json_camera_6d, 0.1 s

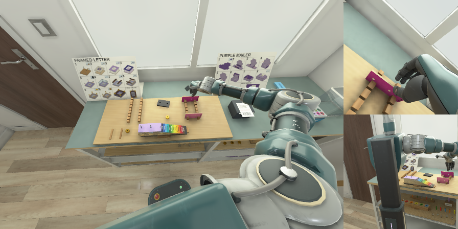R 145 -147 806, -5 47 88, -17 -88 45, 12, tips 15 34 125, 21 60 126, 4 60 126, -13 61 122, -28 63 109. Base. Head -18 56. Camera 1466, 0 -56 -83
{"arm": {"position": [0.145, -0.147, 0.806], "rotation": [-0.984, 0.131, -0.123, -0.173, -0.875, 0.452], "gripper": 0.012, "thumb": [0.015, 0.034, 0.125], "index": [0.021, 0.060, 0.126], "middle": [0.004, 0.060, 0.126], "ring": [-0.013, 0.061, 0.122], "little": [-0.028, 0.063, 0.109]}, "base": [0.000, 0.000, 0.000], "head": [-0.319, 0.977]}

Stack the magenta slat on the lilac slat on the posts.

{"arm": {"position": [0.146, -0.146, 0.808], "rotation": [-0.984, 0.131, -0.123, -0.173, -0.877, 0.449], "gripper": 0.012, "thumb": [0.015, 0.034, 0.125], "index": [0.021, 0.060, 0.126], "middle": [0.004, 0.061, 0.126], "ring": [-0.013, 0.061, 0.122], "little": [-0.028, 0.063, 0.109]}, "base": [0.000, 0.000, 0.000], "head": [-0.318, 0.977]}
